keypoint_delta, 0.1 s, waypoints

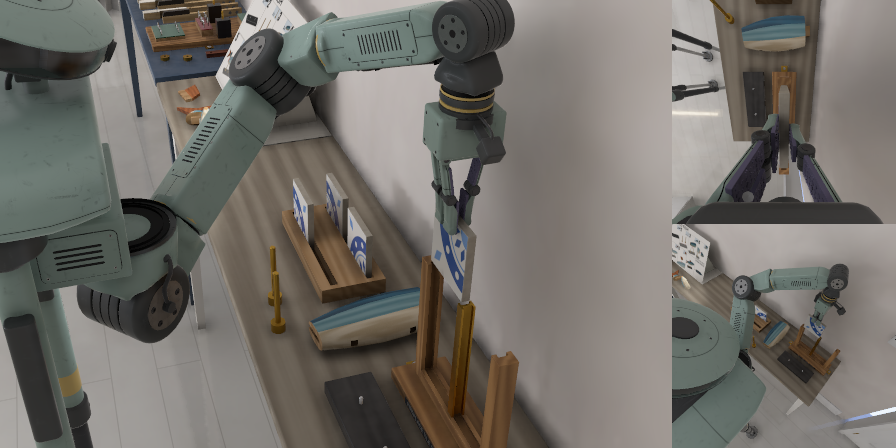R 151 579 928, 0 100 1, 95 0 30, 11. Base. Camera 916, 0 54 84, 100 0 0

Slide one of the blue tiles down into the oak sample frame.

R499504500512499503490499497 B500500500
